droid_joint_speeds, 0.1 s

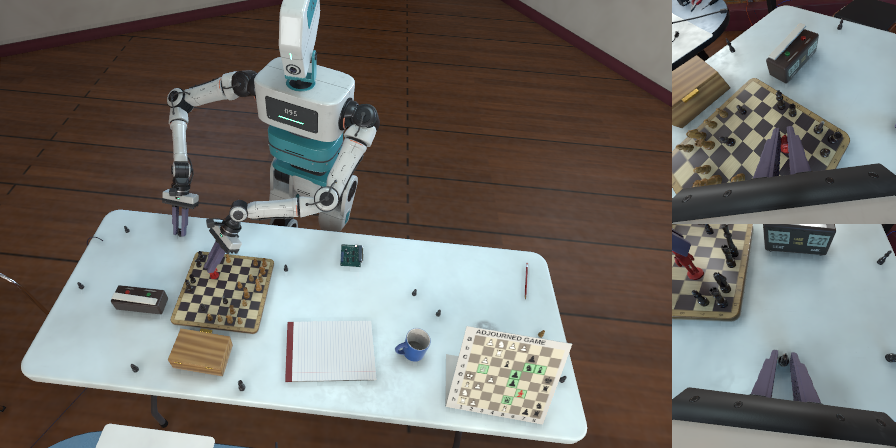R joints 26 66 -57 103 -137 43 34, 487 -346 760, 49 10 -86, 20 -98 0, 23. L joints 55 -2 -73 64 -151 58 40, 604 -110 817, 53 -27 -80, -46 -89 0, 13. Torso joints 395. Base. Camera 1254 632 2173, -59 -23 -77, -41 91 4

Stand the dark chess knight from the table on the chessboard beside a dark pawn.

[0.00, 0.01, 0.01, 0.02, 0.00, 0.01, 0.01, 1.00, 0.00, 0.00, 0.00, 0.00, 0.00, 0.00, 0.00, 1.00, 0.000, 0.000, 0.000, 0.00]
